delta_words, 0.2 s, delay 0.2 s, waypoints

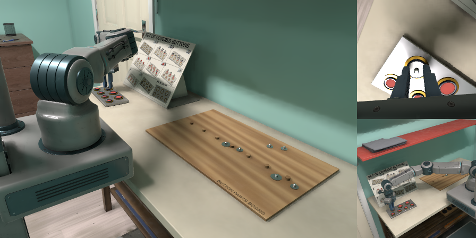R -343 450 1339, 0 100 0, 95 0 -30, 20. Base. Camera 484, 1 43 90, 100 -2 0

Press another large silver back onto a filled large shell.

R up 4 tipaway 0 B500500500
